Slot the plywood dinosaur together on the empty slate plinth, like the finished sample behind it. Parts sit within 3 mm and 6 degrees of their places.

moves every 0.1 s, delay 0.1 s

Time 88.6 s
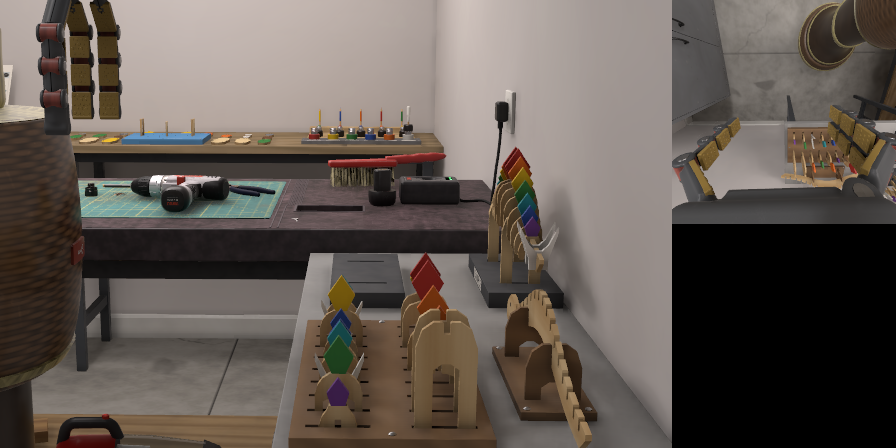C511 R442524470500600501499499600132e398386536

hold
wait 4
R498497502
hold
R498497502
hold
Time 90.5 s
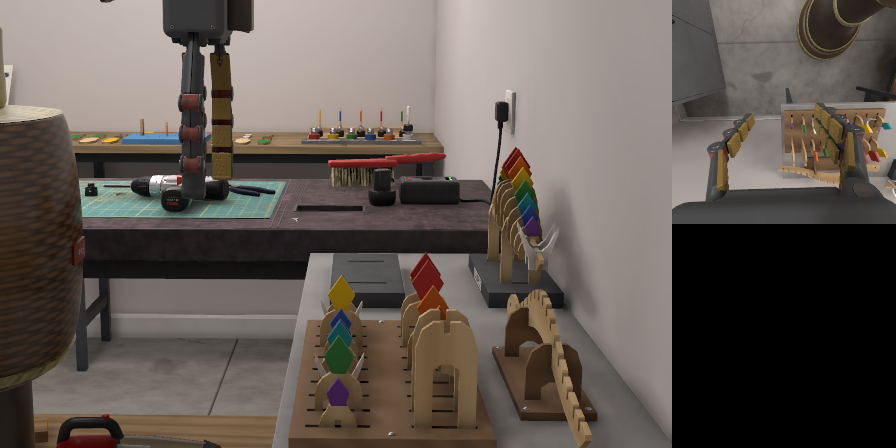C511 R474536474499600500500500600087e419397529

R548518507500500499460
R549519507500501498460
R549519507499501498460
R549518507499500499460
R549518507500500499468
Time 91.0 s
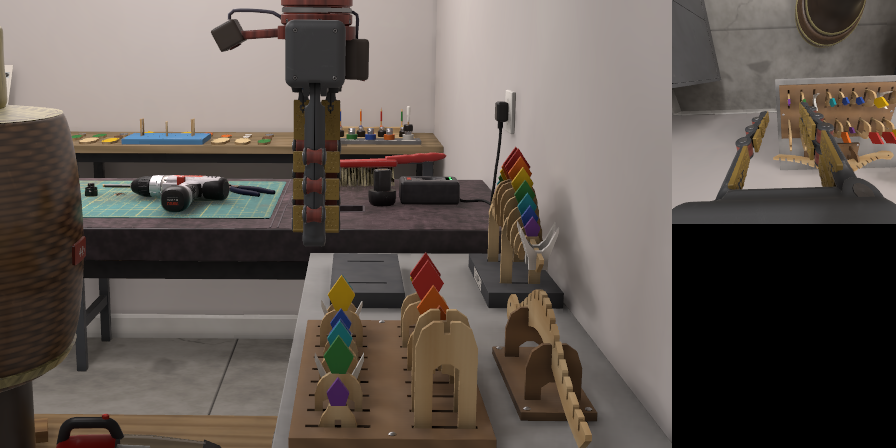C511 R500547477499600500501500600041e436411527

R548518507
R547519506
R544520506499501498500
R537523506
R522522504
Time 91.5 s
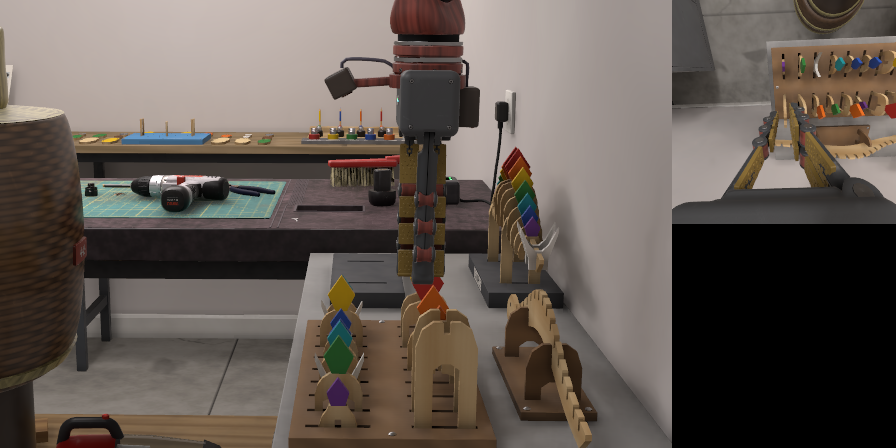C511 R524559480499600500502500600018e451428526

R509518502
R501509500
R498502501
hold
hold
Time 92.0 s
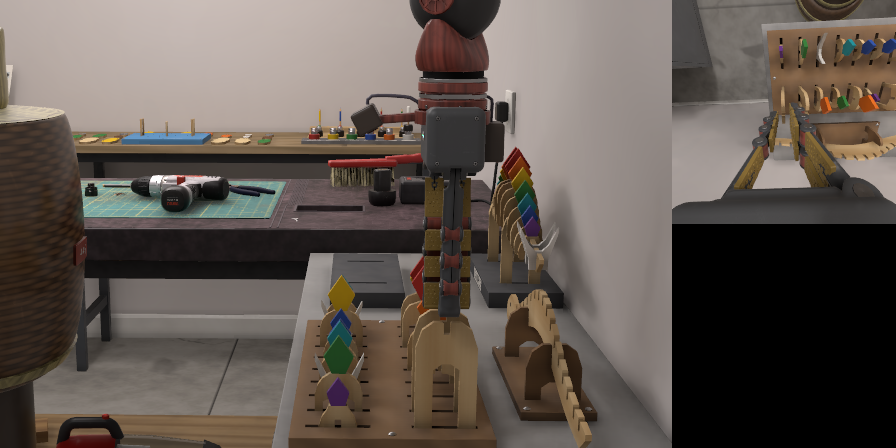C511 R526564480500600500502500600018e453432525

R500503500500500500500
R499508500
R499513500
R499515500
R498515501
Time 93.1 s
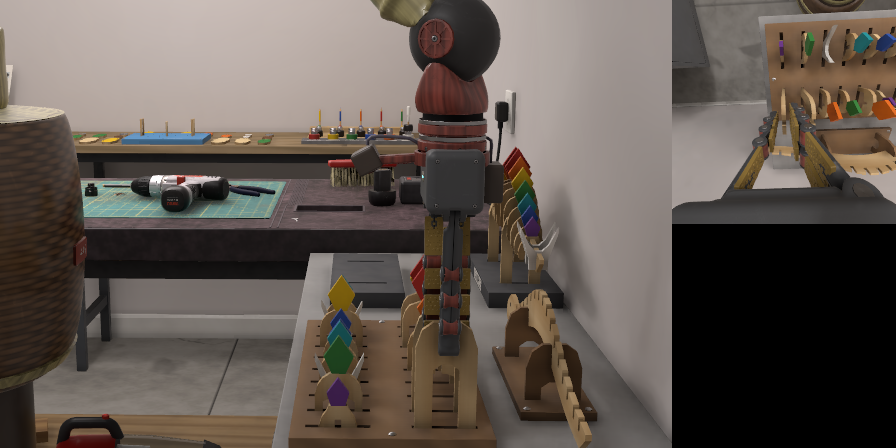C511 R526573480500600500502500600018e456438524

R499498501
hold
hold
hold
hold
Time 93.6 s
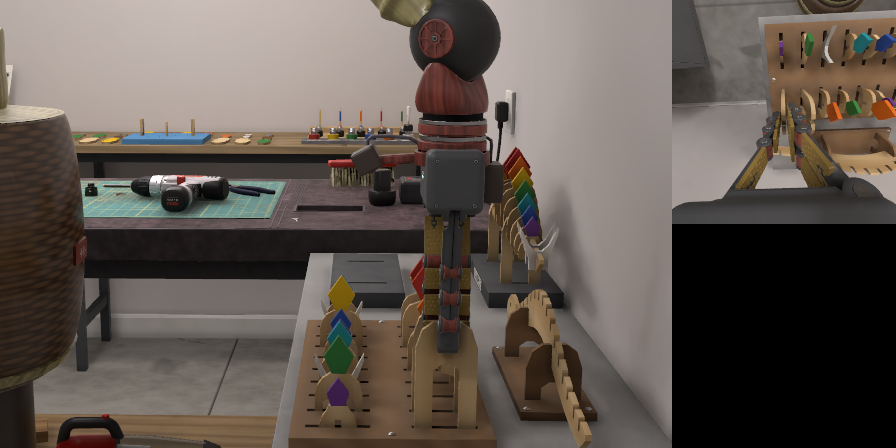C511 R526573480499600500502500600006e456439524

hold
hold
hold
R499496501
R499488501
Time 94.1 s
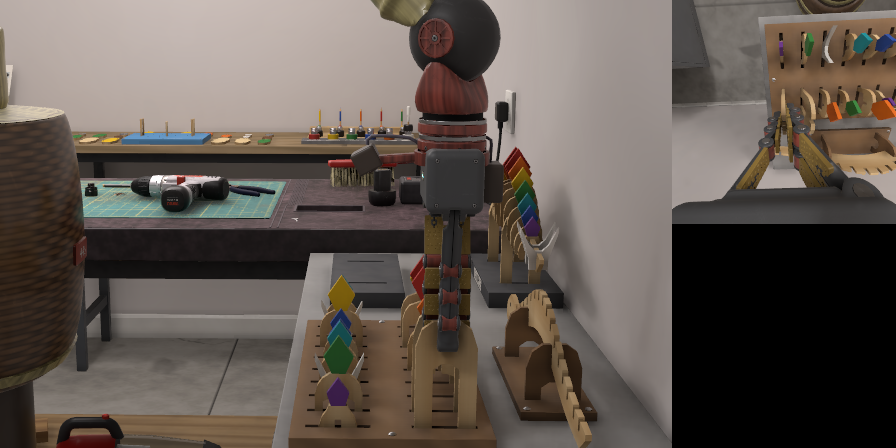C511 R526573480500600500502500600005e456438524

R499477501
R498462501
R498451501
R499444501
R498443504
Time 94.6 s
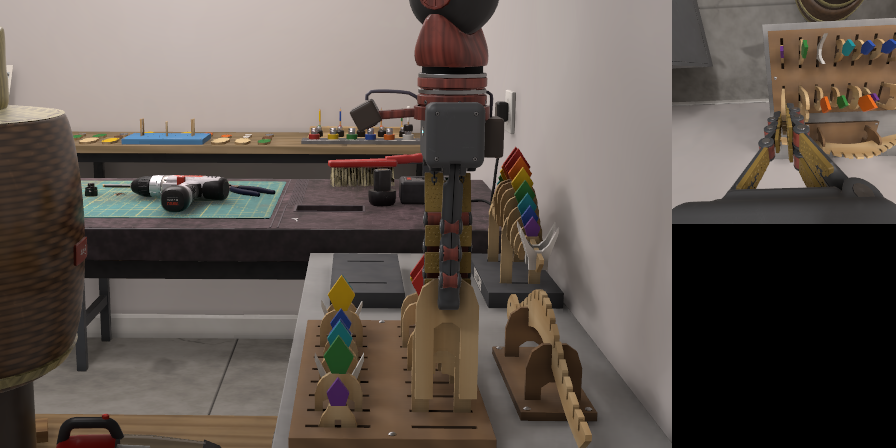C511 R526560479500600500502500600005e452430526

R498444510
R498447519
R497458533
R495471545
R494487554
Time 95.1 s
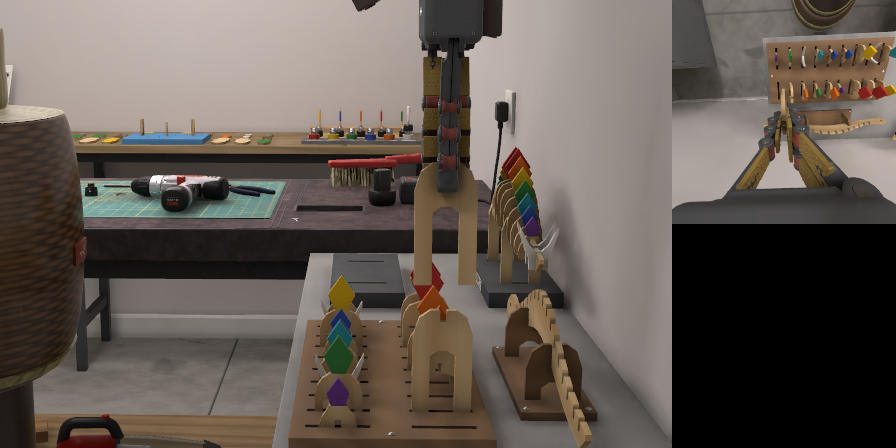C511 R525533489500600500502500600005e444411537

R494498556
R494506556
R494508555
R494507556
R493507557
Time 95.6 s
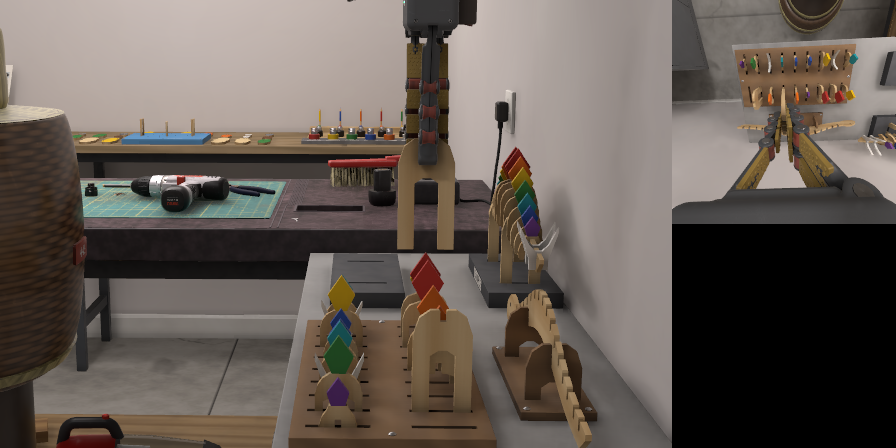C511 R523534518499600500502500600005e442404551

R494506557
R493507556
R494507556
R494508556
R494508555
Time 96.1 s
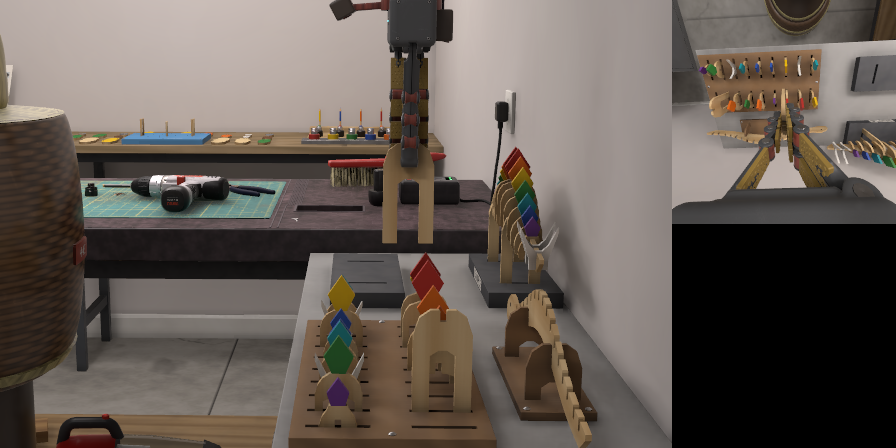C511 R521538547500600499502501600005e441402564

R494507555
R494507555
R493507555
R493507555
R494507555
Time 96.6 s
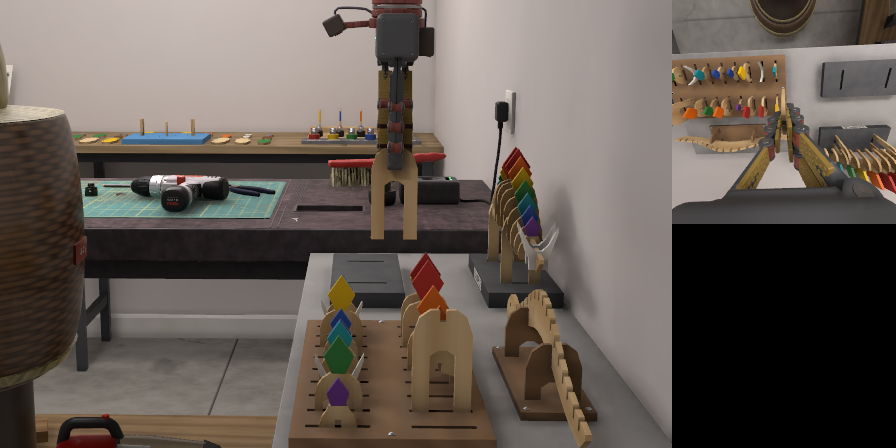C511 R518543576499600499502501600005e441402578

R495508555
R494508554
R494507554
R494507554
R494507554
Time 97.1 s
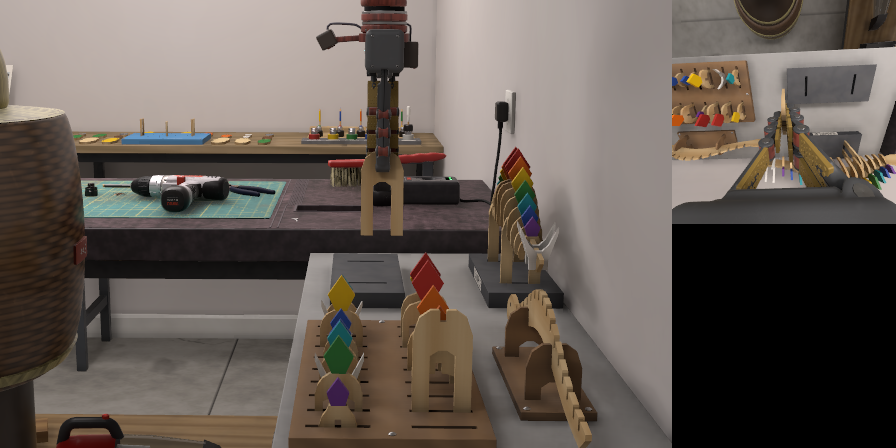C511 R516548605499600499502501600005e442405592

R494508553
R494507553
R494507554
R494507554
R494509553
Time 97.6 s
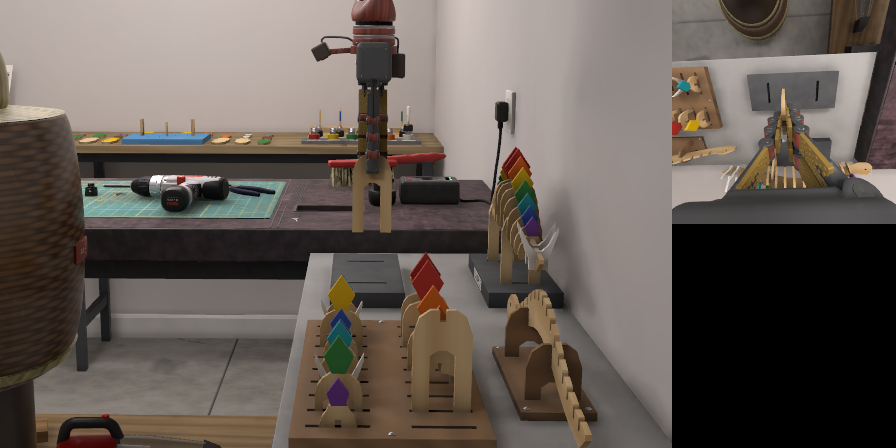C511 R514552630499600499502501600005e443409604

R495516546
R496524536
R497526520
R499521507
R499511499
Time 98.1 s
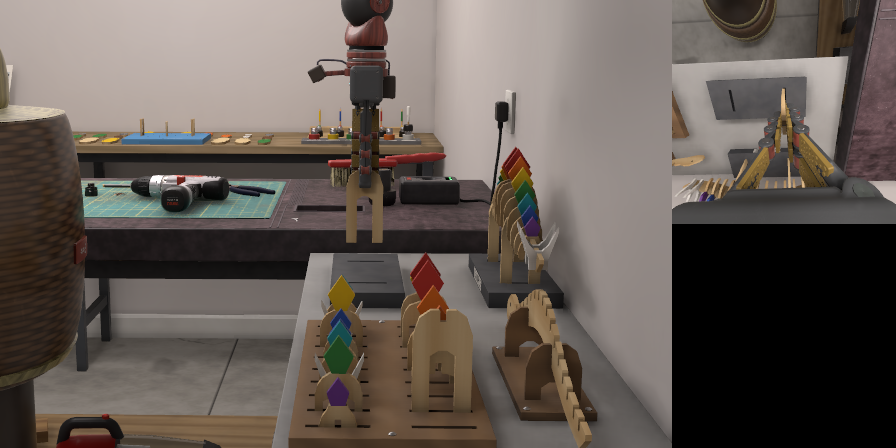C511 R512562652499600499502501600005e446418617

hold
hold
hold
hold
hold
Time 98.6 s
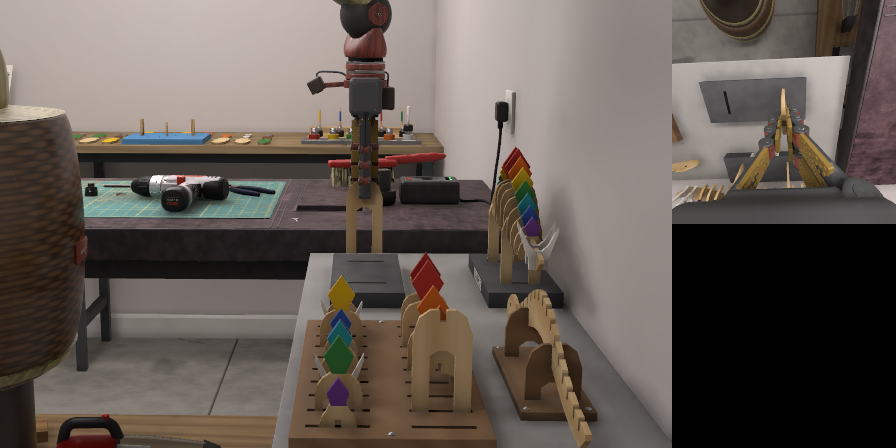C511 R512566652500600500502500600005e447420618

R500498498
R500498497
R499498497
hold
hold
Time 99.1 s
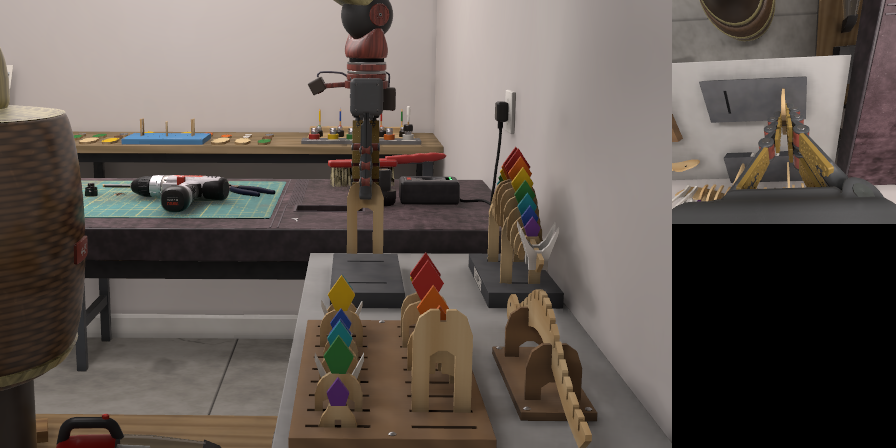C511 R512566652499600500502500600005e447420618

hold
R500501499
R500503499
R500504499
R500504499
R499503498
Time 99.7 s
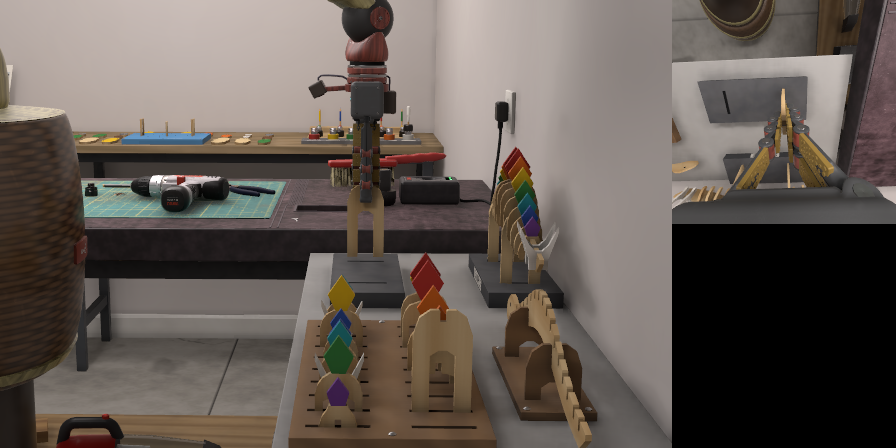C511 R513568652499600500502500600005e448422618

R498503498
R499502499
R499502499
hold
hold
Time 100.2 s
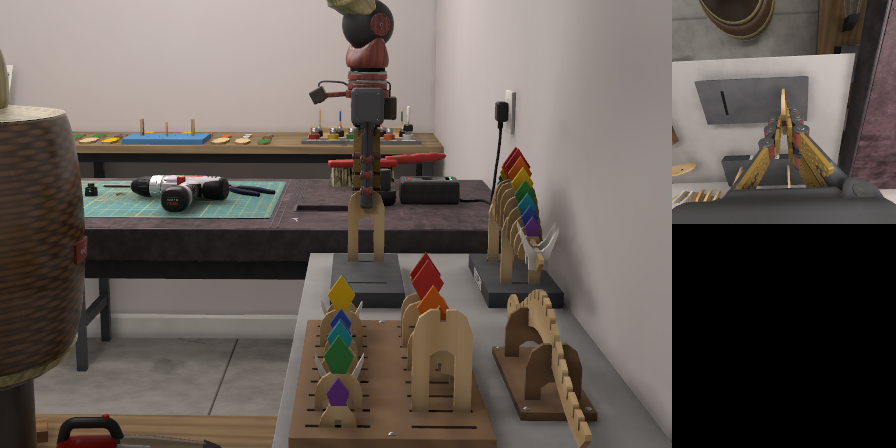C511 R513570652499600500502500600005e449423618

hold
hold
hold
R498498499
hold
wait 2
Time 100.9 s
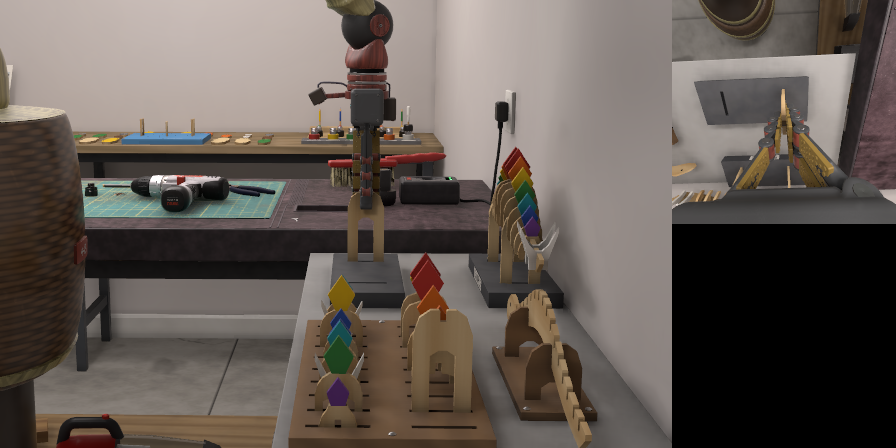C511 R512570652500600500502500600005e449423618

R499500499
R499501499
R499502499
R498502499500500500509
R498501499
R498499499500500500510
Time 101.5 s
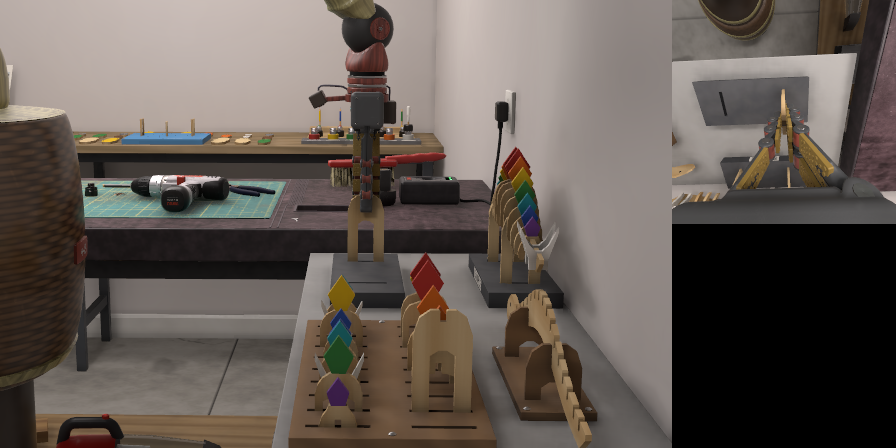C511 R513571652500600500502500600005e449424619

R499498498501500500507
hold
hold
hold
hold
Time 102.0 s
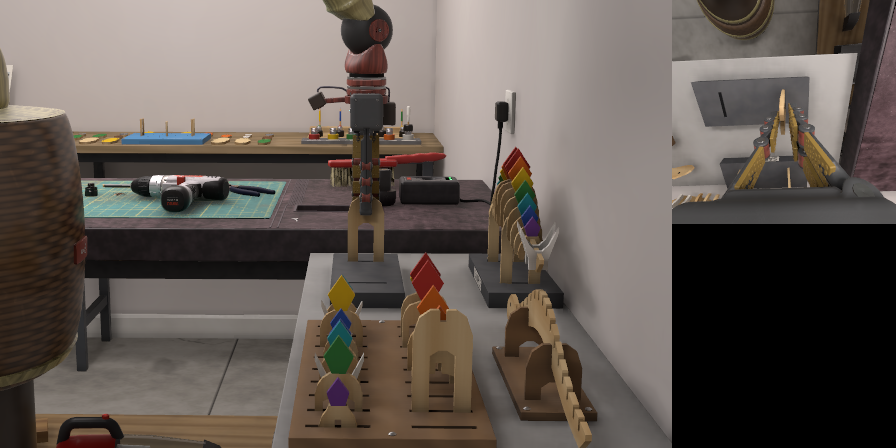C511 R512572652500600500502500600013e449424618

hold
hold
hold
R499487499
R499475498
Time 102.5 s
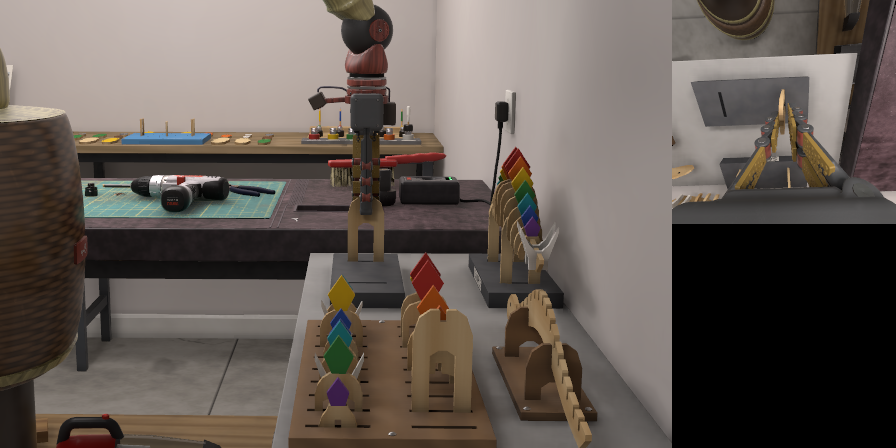C511 R512572652500600500502500600013e449424618

R500462491
R500459480500500500505
R502469463
R504485449
R504497441
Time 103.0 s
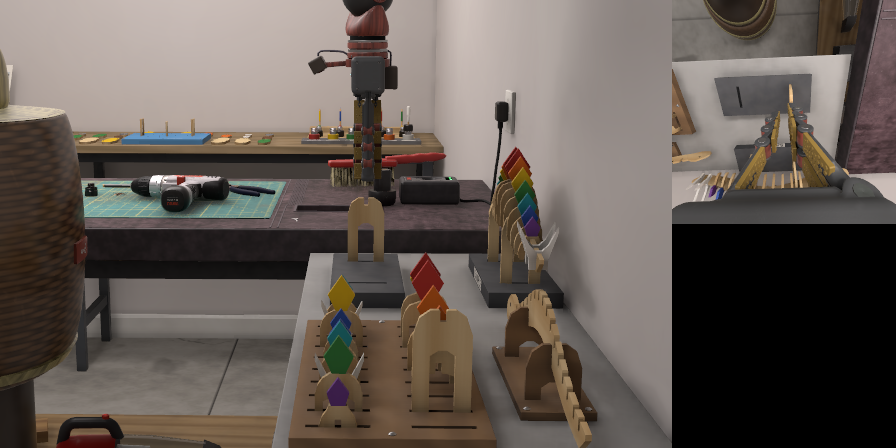C511 R513556644501600501502499600013e444413611

R505499441
R504500441
R504499441
R504499441
R504499441
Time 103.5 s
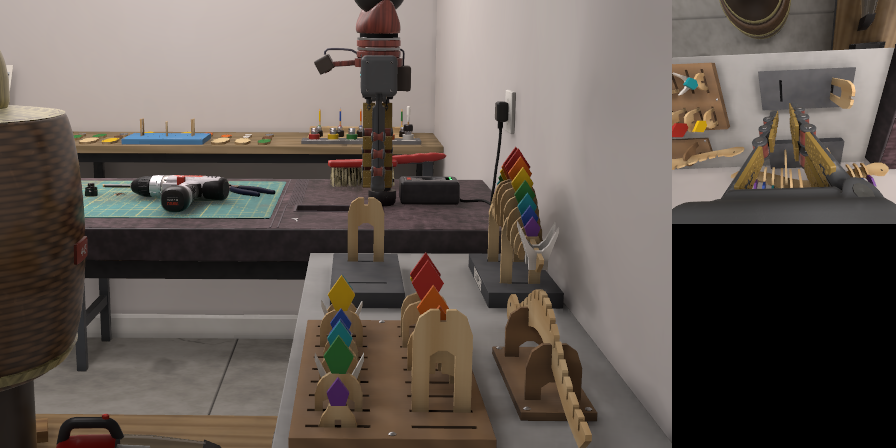C511 R516556614500600501502499600018e446409596

R504500440
R504500440
R504499441
R505499441
R505499441
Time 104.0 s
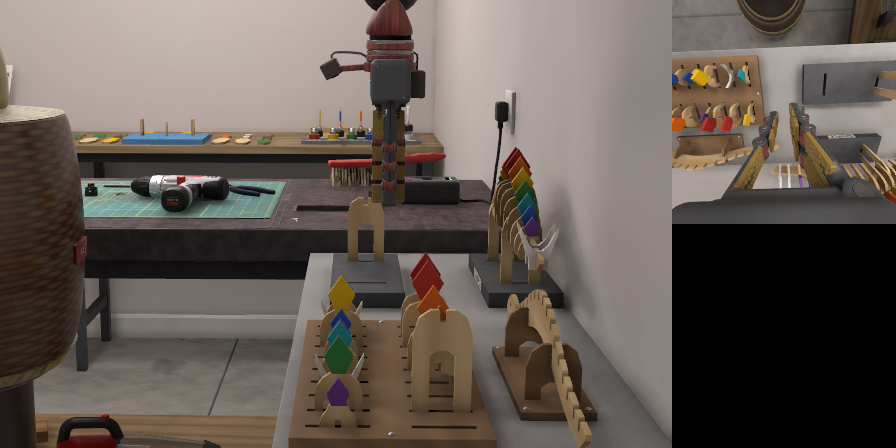C511 R518556581500600501502499600018e448409577

R504499441
R504499441
R505499441
R505499441
R504500441
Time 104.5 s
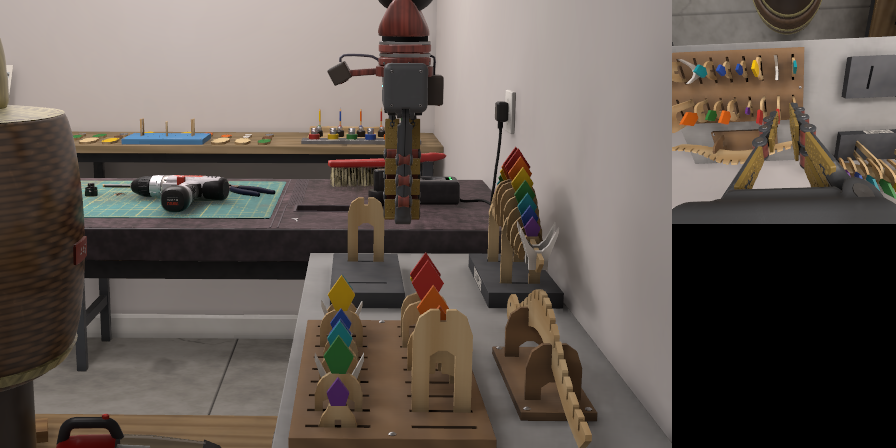C511 R521557553500600501502499600018e449411564

R504499441
R504500442
R505499442
R504500443
R504499443
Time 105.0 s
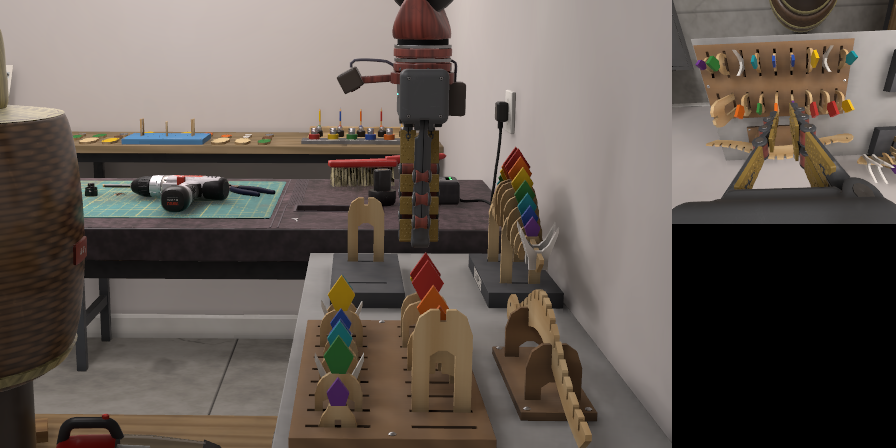C511 R524557520500600502502498600018e451418545

R505499443
R504502446
R503506452
R502512468
R500516485
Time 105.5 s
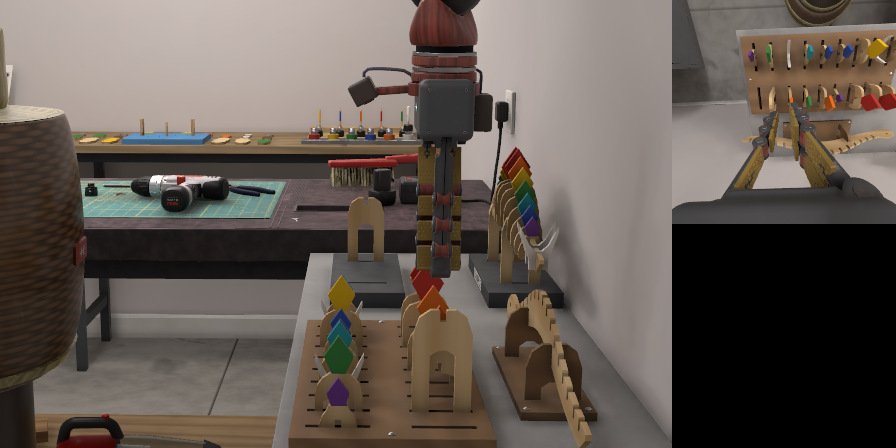C511 R526560492499600502502498600018e453428531

R499511498
R499503502
hold
R498498501499500500500
R499498500
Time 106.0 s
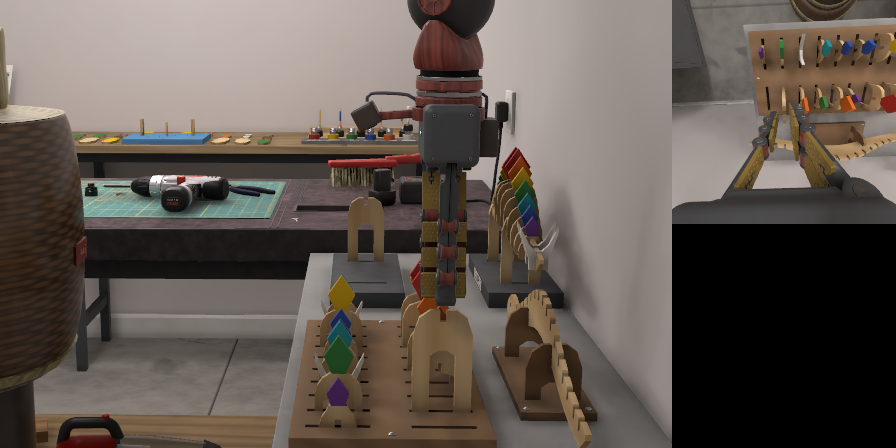C511 R526564490500600501502499600018e453430530

hold
R499499501
R499503501
R499507501
R499512501
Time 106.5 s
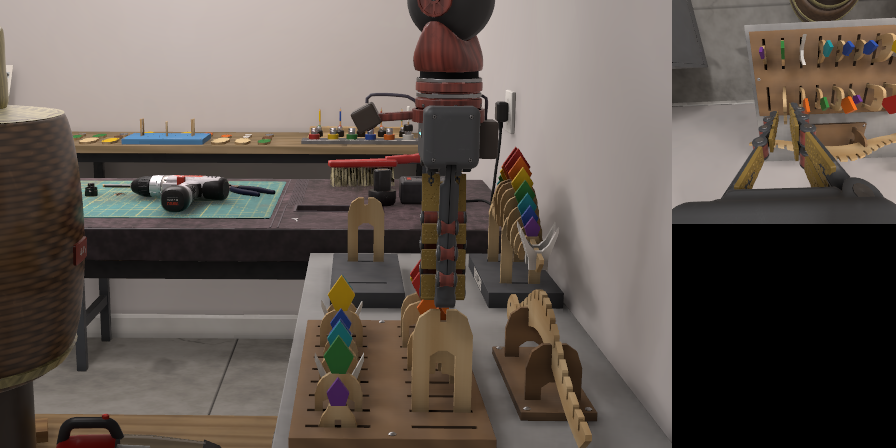C511 R526565490499600500502500600018e454431530

R499515501
R498516501
R498513502
R498506502
hold
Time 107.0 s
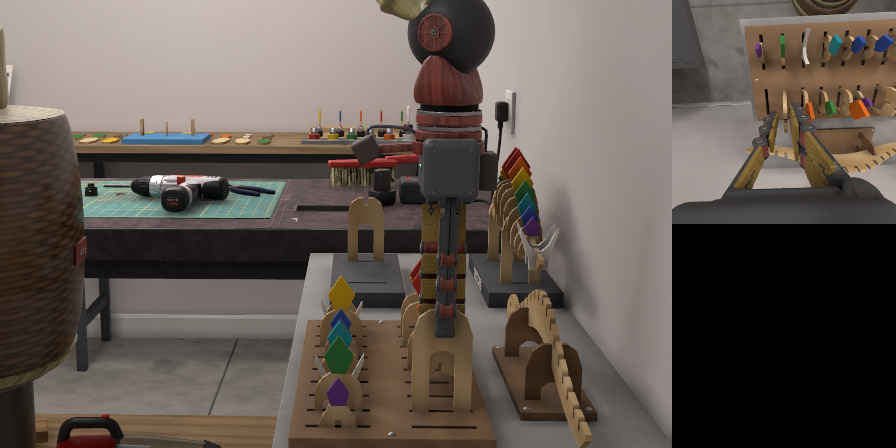C511 R526573489499600501502499600018e456435529

R499498501
R499498501500500500482
hold
hold
hold
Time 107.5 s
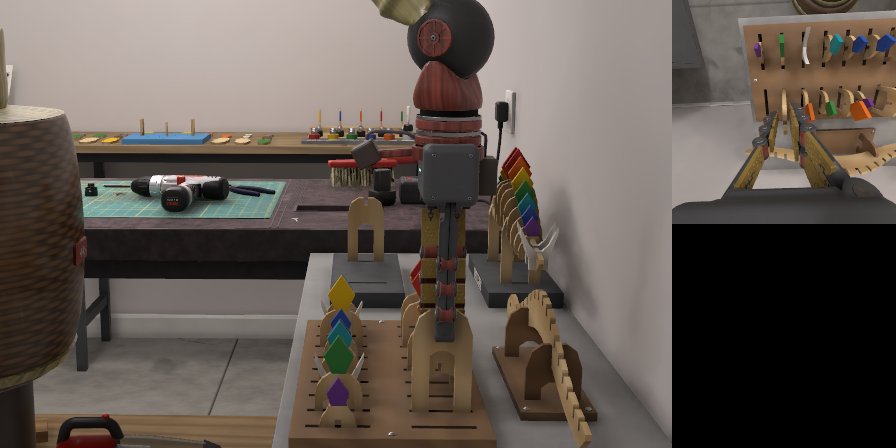C511 R527573490499600501502499600018e456436529

hold
hold
hold
hold
hold
